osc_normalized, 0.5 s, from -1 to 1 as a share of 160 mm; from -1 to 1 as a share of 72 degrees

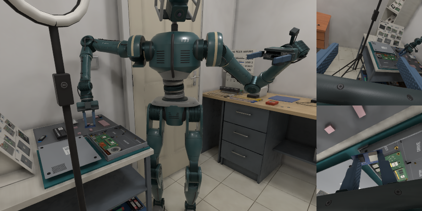R 253 -445 880, 29 18 -94, -55 84 -1, 32. L 307 372 1216, 51 -85 -15, -84 -53 11, 110. Base. Camera 1094 90 1234, -95 -17 -27, -17 99 -2

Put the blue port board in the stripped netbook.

[-0.023, 0.254, -0.104, -0.004, -0.002, 0.170, 0.61, 0.000, 0.000, 0.000, 0.000, 0.000, 0.000, -1.00, 0.000, 0.000, 0.000]
